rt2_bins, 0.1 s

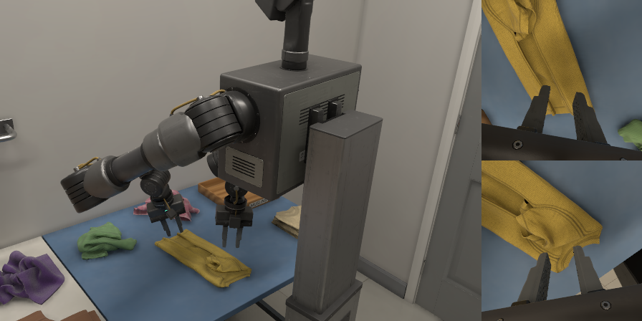R 218 18 908, 1 9 -100, -69 -72 -7, 30. L 394 97 911, -4 -30 -95, 58 77 -26, 30. Base. Camera -600 942 1755, 59 -69 -41, -75 -66 4

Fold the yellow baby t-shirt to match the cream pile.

0 126 126 128 129 129 116 185 119 129 128 130 125 116 185 128 128 128
